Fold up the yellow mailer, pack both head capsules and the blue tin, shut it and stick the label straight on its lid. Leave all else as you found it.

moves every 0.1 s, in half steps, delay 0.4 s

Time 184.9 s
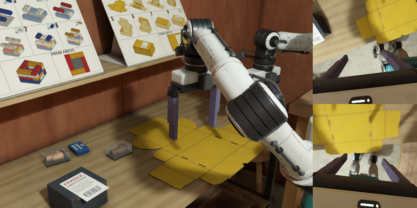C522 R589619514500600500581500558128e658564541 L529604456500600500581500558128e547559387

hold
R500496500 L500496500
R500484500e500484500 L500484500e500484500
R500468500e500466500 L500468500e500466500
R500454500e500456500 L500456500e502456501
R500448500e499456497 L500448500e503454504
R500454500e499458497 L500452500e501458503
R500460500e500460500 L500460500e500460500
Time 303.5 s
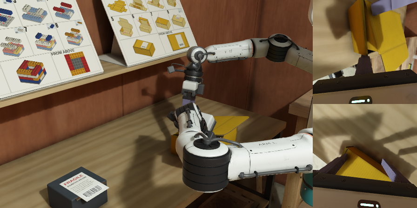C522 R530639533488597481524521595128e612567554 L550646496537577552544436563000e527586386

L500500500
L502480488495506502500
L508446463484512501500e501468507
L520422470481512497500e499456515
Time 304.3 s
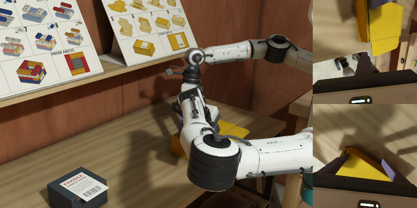C522 R530640533490598484524518595128e611568553 L551636483537584540548446569000e529580381

L565502584
L563512583
L561524582
L552542568
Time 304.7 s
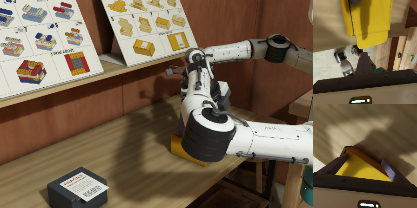C522 R530640533490598484524518595128e611568553 L561622490541585533549449571000e527572393

L535562545e504512552
L517570523
L509568505
L504560497
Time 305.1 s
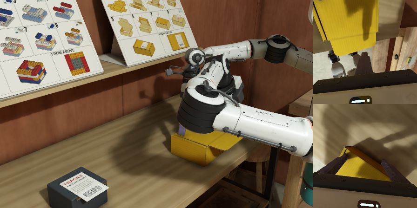C522 R530640533490598484524518595128e611568553 L575625508541585532549450571000e526569415

L505554496
R505508498501506503500 L502544496
R514498496491512509500 L496524500
R517492498487512511500 L487504507
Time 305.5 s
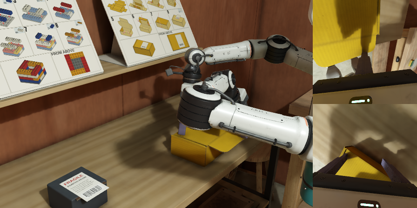C522 R530640533490598484524518595127e611568553 L581638515541585533548449571000e526573423

R509486500487506511500 L486494509
R506488497486502509500 L482484513
R506490497485502508500 L477474517
R509490496485502508500 L470466523504498505500
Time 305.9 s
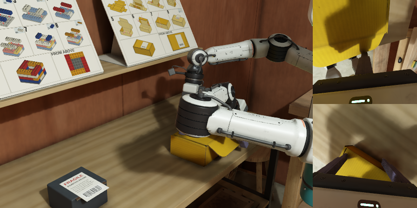C522 R532640532484597480528524593128e617567559 L581646514542585533548449571000e526578423

R509490496482502509500 L466464525506498505500
R506492497485502508500 L466468525507498508500
R503494499488502505500 L466472525510498512500e504476500
R503494499492502503500 L469476524511500513500e504476500
